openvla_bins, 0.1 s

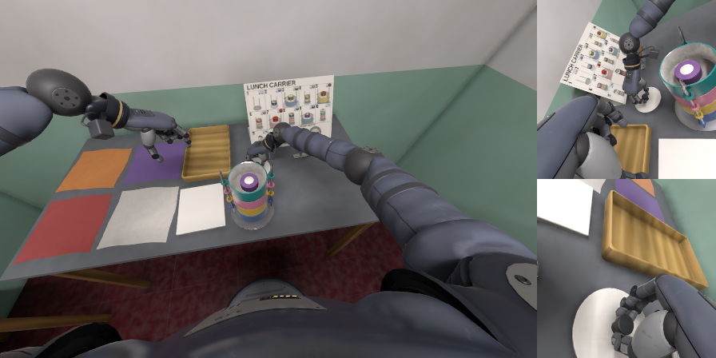R -52 -66 816, 0 58 81, -96 -21 16, 19, tips 15 29 124, 24 62 125, 6 63 125, -10 41 58, -21 40 52. L -262 -79 496, 1 58 81, -75 54 -38, 44, tips 15 -6 125, 15 -87 125, 6 -44 74, -10 -40 66, -21 -39 60. Base. Head -9 54. Camera 658, 0 -58 -81

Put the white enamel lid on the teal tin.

128 125 124 128 128 128 10 128 128 128 128 128 128 128 128 128 128 128 128 128 128 128 128 128 128 128 128 128 118 128 128 128 128 128 128 128 128 128 128 128 128 128 128 128 128 128 128 128 128
